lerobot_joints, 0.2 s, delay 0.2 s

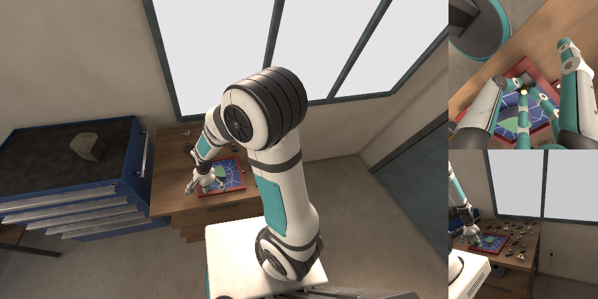R joints -31 22 131 6 26 28, 392 211 49, -1 4 -100, 100 -5 -1, 16, tips 0 -16 147, 89 -29 145, 9 14 146, -9 12 146, -89 -29 145. Torso joints 725. Base. Camera 16 177 804, 61 -10 -79, -16 -99 0
{"j1.pos": -30.8, "j2.pos": 22.2, "j3.pos": 130.9, "j4.pos": 5.6, "j5.pos": 26.0, "j6.pos": 28.4, "grip.pos": 10, "thumb_x.pos": 0.0, "thumb_y.pos": -16.2, "thumb_z.pos": 146.6, "index_x.pos": 89.4, "index_y.pos": -29.0, "index_z.pos": 145.3, "middle_x.pos": 9.5, "middle_y.pos": 14.0, "middle_z.pos": 146.4, "ring_x.pos": -9.4, "ring_y.pos": 12.5, "ring_z.pos": 145.7, "little_x.pos": -89.0, "little_y.pos": -28.6, "little_z.pos": 145.0, "t1.pos": 724.6, "forward.pos": 0.0, "left.pos": 0.0, "turn_left.pos": 0.0}

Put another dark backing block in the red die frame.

{"j1.pos": -30.7, "j2.pos": 21.8, "j3.pos": 130.9, "j4.pos": 5.5, "j5.pos": 26.4, "j6.pos": 28.5, "grip.pos": 10, "thumb_x.pos": 0.0, "thumb_y.pos": -16.6, "thumb_z.pos": 146.6, "index_x.pos": 110.6, "index_y.pos": -36.2, "index_z.pos": 131.7, "middle_x.pos": 9.5, "middle_y.pos": 13.4, "middle_z.pos": 146.6, "ring_x.pos": -9.5, "ring_y.pos": 12.5, "ring_z.pos": 146.8, "little_x.pos": -108.9, "little_y.pos": -35.2, "little_z.pos": 132.5, "t1.pos": 724.7, "forward.pos": 0.0, "left.pos": 0.1, "turn_left.pos": 0.0}
